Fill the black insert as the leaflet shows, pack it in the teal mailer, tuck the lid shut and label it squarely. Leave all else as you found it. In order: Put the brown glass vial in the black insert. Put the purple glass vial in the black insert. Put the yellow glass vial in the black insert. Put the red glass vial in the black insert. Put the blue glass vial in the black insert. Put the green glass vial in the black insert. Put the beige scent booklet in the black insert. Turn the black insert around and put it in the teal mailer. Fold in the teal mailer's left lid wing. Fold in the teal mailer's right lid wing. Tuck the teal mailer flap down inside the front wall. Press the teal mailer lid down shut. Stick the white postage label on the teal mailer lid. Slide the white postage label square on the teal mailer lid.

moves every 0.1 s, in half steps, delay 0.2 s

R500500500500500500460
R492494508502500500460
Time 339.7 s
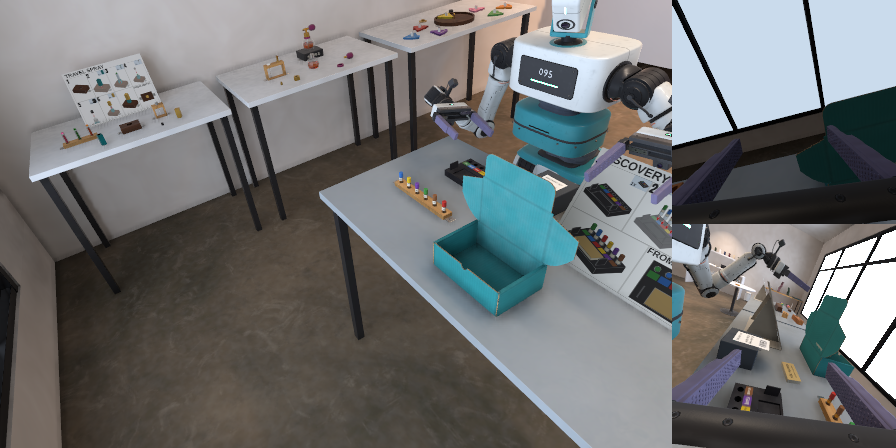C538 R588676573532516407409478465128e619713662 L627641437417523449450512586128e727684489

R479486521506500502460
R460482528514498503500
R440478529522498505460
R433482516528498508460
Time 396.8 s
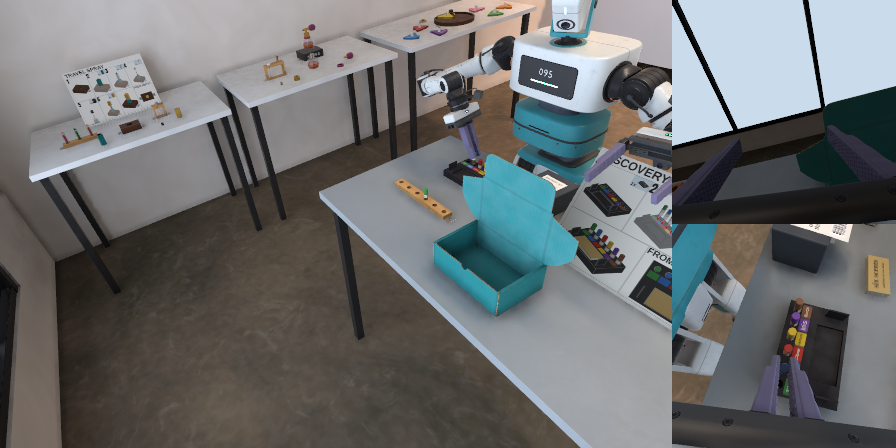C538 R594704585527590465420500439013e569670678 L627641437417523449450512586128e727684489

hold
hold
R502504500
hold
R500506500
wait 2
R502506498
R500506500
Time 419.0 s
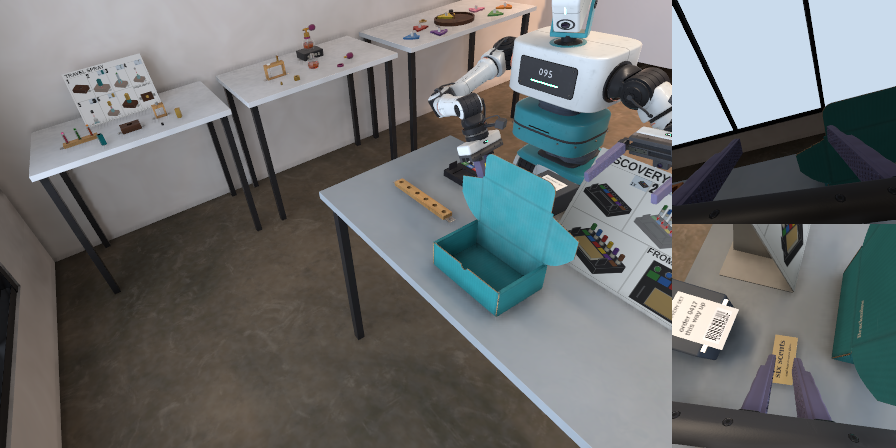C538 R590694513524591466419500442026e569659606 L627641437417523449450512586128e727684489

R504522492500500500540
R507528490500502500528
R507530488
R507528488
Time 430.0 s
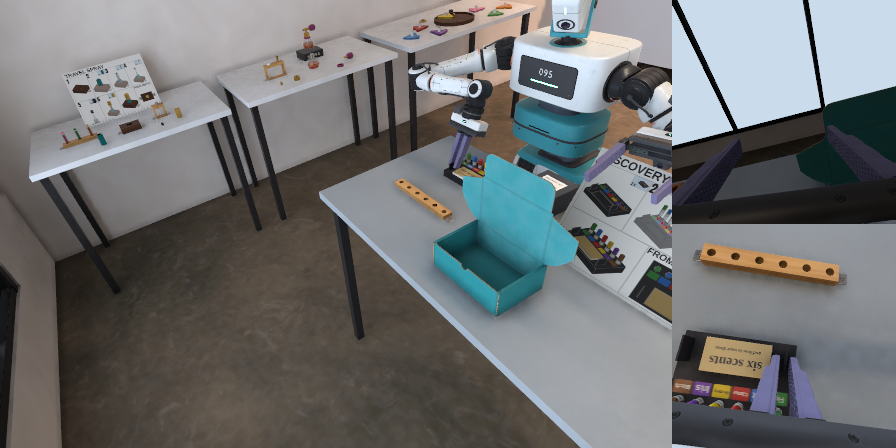C538 R575710582468593481449500586013e558655659 L627641437417523449450512586128e727684489

L500500500500500500460
L500500500500500500461
hold
hold
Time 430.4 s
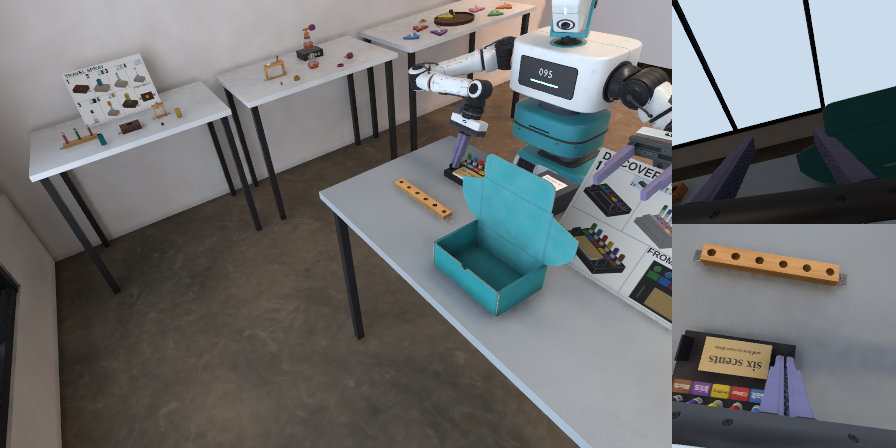C538 R575710582468593481449500586002e558655659 L627641437417523449450512586088e727684489

hold
hold
hold
R500496500 L490500501502500498500
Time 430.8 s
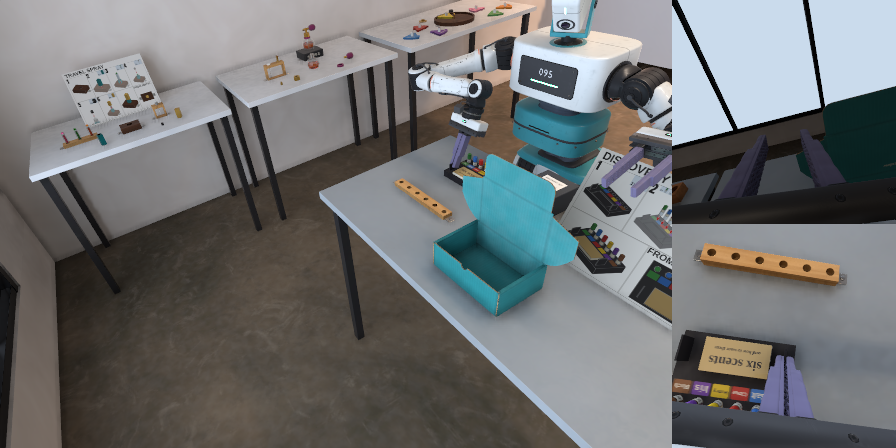C538 R575710582468593481449500586002e558655659 L627641437417523449450512586049e727684489

R500490500 L468502506506502494500
R500478498 L445506521509506490500
R498464498 L426512540513508487500
R500448500 L420518560517506483500
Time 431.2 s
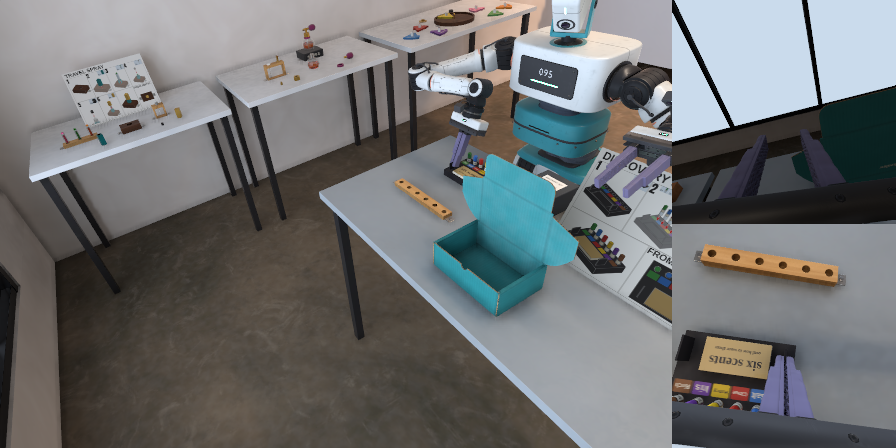C538 R575708582468593481449500586002e558654659 L622642438417527451452511587049e726681486

R500434498e492460492 L428524576515506483500
R500436494e492446492 L447526577513506487500e506378466
R501454488e495450488 L469522558510506493500e509404484
R499468482e497468484 L481516543506504496500e502442492
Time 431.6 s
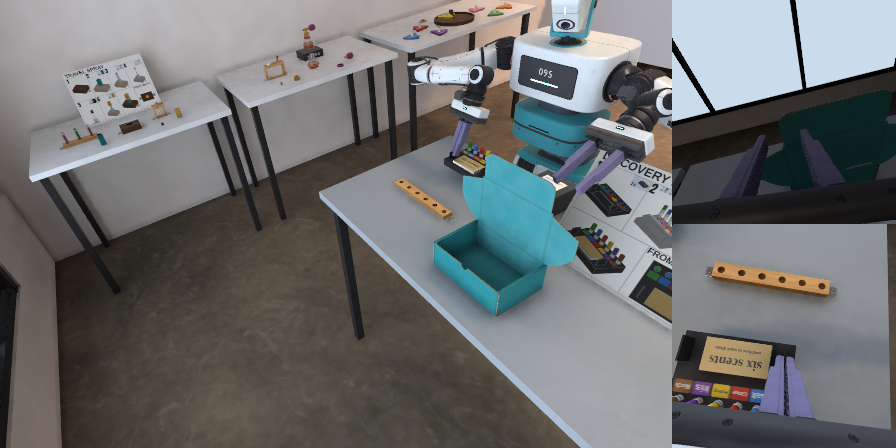C538 R575694582468593481449500586002e556645656 L604647453420543459457506590049e725651472

R499472480e497474484 L486514537506504496500e478500491
R499474482498500498500e497466486 L486514537506504496500e459546488
R497470476e499462482 L483516545506504494500e443552487
R497460454e501466456 L480524569506504492500
